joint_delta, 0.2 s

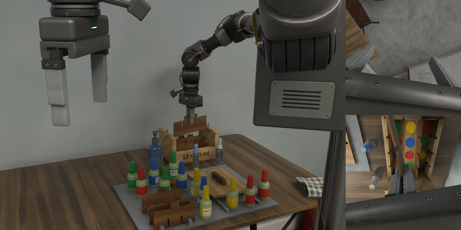R joints 82 71 -118 73 -55 7 -135, 411 -647 928, 0 0 -100, 77 -64 0, 4. L joints -8 135 11 125 -61 36 142, 368 445 1300, 0 0 -100, 0 100 0, 110. Torso joints 894. Base. Camera 127 914 1441, 22 -93 -29, -97 -23 0

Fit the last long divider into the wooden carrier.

R461484508475529507552496 B500500500
